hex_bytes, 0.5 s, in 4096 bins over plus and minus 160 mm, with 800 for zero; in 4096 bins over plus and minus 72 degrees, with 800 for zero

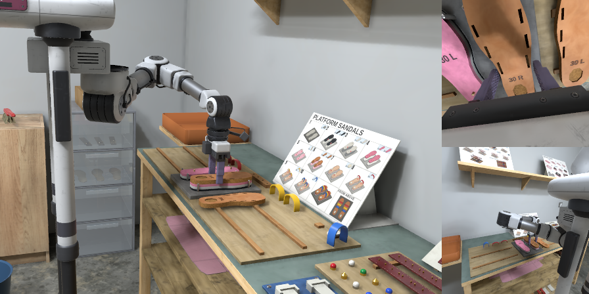R 9 448 1388, 0 100 0, 33 0 -94, 65. Base. Camera 508, 1 25 97, 100 -6 0

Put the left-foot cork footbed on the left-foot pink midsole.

7D69C164D7FE8007E3698800800800
